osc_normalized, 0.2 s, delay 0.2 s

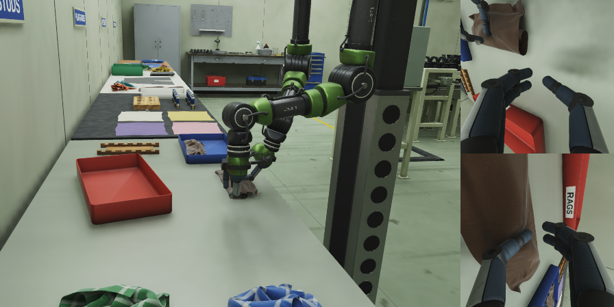R 361 3 862, 84 0 -54, 54 -1 84, 16, tips 0 -16 145, 12 16 146, -12 16 147. L 417 202 886, -1 -55 -84, -1 84 -55, 16, tips 0 17 145, 12 -16 146, -12 -16 146. Base. Camera 668 1257 1316, -22 -93 -29, -98 21 4

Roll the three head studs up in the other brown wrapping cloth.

[0.000, 0.000, 0.000, 0.000, 0.000, 0.000, 0.59, 0.000, -0.007, -0.001, 0.000, 0.000, 0.000, 0.000, 0.000, 0.000, 0.000, 0.000, 0.000, 0.000, 0.000, 0.000, 0.74, 0.000, 0.000, 0.000, 0.000, 0.000, 0.000, 0.000, 0.000, 0.000, 0.000, 0.000, 0.000]
